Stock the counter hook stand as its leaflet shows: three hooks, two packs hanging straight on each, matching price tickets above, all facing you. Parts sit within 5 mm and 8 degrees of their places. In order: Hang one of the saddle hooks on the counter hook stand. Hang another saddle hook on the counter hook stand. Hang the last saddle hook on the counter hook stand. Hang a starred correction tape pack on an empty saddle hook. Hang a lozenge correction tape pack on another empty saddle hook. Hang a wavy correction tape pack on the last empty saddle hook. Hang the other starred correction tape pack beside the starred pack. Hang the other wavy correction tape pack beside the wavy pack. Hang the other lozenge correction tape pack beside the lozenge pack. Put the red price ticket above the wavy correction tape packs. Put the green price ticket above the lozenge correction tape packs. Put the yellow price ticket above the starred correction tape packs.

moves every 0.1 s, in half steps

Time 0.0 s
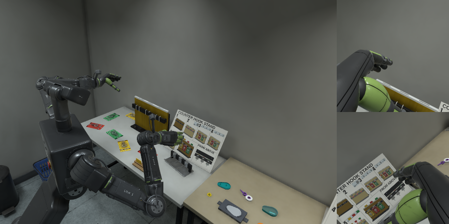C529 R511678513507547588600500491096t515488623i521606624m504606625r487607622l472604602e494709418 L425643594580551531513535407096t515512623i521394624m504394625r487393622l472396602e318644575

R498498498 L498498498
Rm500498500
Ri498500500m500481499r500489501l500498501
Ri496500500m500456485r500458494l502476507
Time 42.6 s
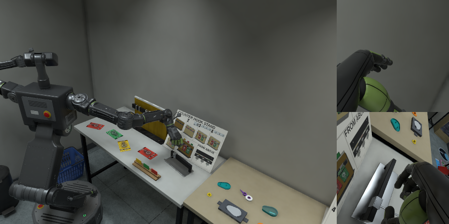C529 R522738567500600500563500423022t517521607i517572608m506544574r490540566l478539559e443679543 L250642691535551579575535444096t515512623i521394624m504394625r487393622l472396602e187643602

hold
R496516501
R498538502
R497546504
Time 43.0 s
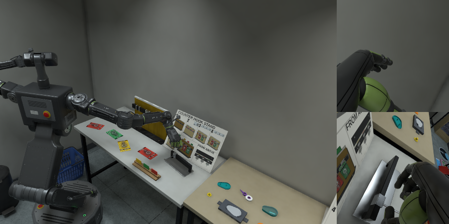C529 R522743567500600500563500423022t517521607i517572608m506544574r490540566l478539559e443679544 L249642691535551579575535444096t515512623i521394624m504394625r487393622l472396602e187643602

R495540503
R495522503
hold
hold
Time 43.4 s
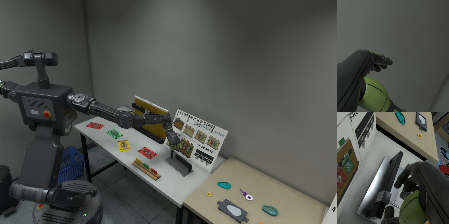C529 R521747568500600500563500423022t517521607i517572608m506544574r490540566l478539559e443679545 L250642691535551579575535444096t515512623i521394624m504394625r487393622l472396602e187643602

hold
R498498500
R498502500
R498506498500498500500
R500508498
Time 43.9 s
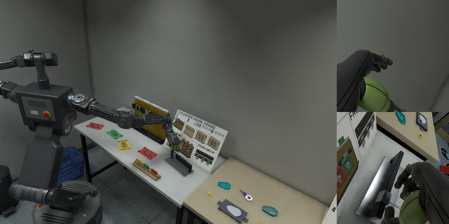C529 R521748567500600500564500423022t517521607i517572608m506544574r490540566l478539559e443680545 L250642691535551579575535444096t515512623i521394624m504394625r487393622l472396602e187643602

R499508496
R498506498
R498508498500498500500
R500508498
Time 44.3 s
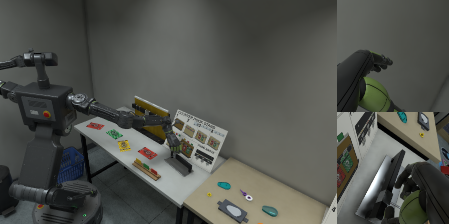C529 R521751566500600500564500423022t517521607i517572608m506544574r490540566l478539559e443680545 L250642691535551579575535444096t515512623i521394624m504394625r487393622l472396602e187643602

R501508496
R498506500500498498500
R498508502
R498508500500500500500
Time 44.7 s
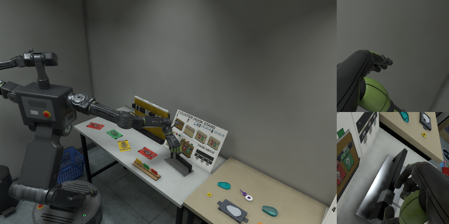C529 R522753566500600500565500424022t517521607i517572608m506544574r490540566l478539559e443680545 L250642691535551579575535444096t515512623i521394624m504394625r487393622l472396602e187643602

R498508502
R498508502
R498510502
R498496502
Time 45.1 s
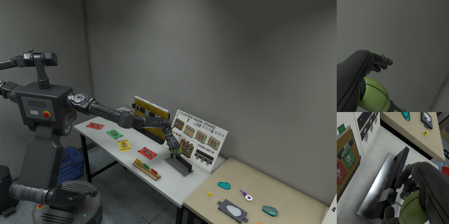C529 R522755566501600500565500424022t517522606i517572607m506544574r490540566l478539559e444680546 L249642691535551579575535444096t515512623i521394624m504394625r487393622l472396602e187643602

hold
hold
hold
hold
